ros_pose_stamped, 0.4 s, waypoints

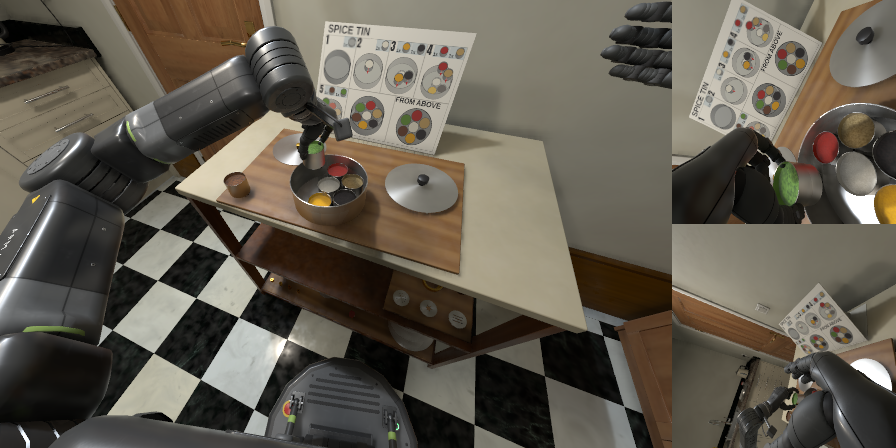R 443 -278 380, -8 99 11, 96 10 -27, 96, tips 15 -12 123, 21 106 124, 4 106 125, -13 107 122, -28 104 102. L 577 120 131, 17 31 -94, -88 48 0, 31, tips 15 -15 125, 15 -77 125, 6 -45 63, -10 -42 56, -22 -42 51. Camera 140 9 429, 60 9 -79, 12 -99 -2
right_pose: {position: {x: 0.4435, y: -0.2781, z: 0.3803}, orientation: {x: -0.516, y: -0.420, z: -0.426, w: 0.613}}
right_gripper: {position: 0.0960}
right_thumb: {thumb_x: 0.0149, thumb_y: -0.0120, thumb_z: 0.1231}
right_index: {index_x: 0.0211, index_y: 0.1056, index_z: 0.1242}
right_middle: {middle_x: 0.0039, middle_y: 0.1063, middle_z: 0.1253}
right_ring: {ring_x: -0.0125, ring_y: 0.1067, ring_z: 0.1216}
right_little: {little_x: -0.0281, little_y: 0.1044, little_z: 0.1022}
left_pose: {position: {x: 0.5766, y: 0.1203, z: 0.1315}, orientation: {x: -0.503, y: 0.845, z: 0.090, w: 0.155}}
left_gripper: {position: 0.0312}
left_thumb: {thumb_x: 0.0150, thumb_y: -0.0145, thumb_z: 0.1246}
left_index: {index_x: 0.0148, index_y: -0.0768, index_z: 0.1251}
left_middle: {middle_x: 0.0063, middle_y: -0.0447, middle_z: 0.0630}
left_ring: {ring_x: -0.0101, ring_y: -0.0420, ring_z: 0.0562}
left_little: {little_x: -0.0219, little_y: -0.0418, little_z: 0.0507}

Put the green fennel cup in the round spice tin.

right_pose: {position: {x: 0.4440, y: -0.2776, z: 0.3801}, orientation: {x: -0.516, y: -0.421, z: -0.426, w: 0.612}}
left_pose: {position: {x: 0.5764, y: 0.1198, z: 0.0819}, orientation: {x: -0.503, y: 0.846, z: 0.090, w: 0.155}}
left_gripper: {position: 0.0168}
left_thumb: {thumb_x: 0.0151, thumb_y: -0.0266, thumb_z: 0.1231}
left_index: {index_x: 0.0163, index_y: -0.0659, index_z: 0.1234}
left_middle: {middle_x: 0.0063, middle_y: -0.0442, middle_z: 0.0637}
left_ring: {ring_x: -0.0106, ring_y: -0.0415, ring_z: 0.0568}
left_little: {little_x: -0.0214, little_y: -0.0415, little_z: 0.0509}
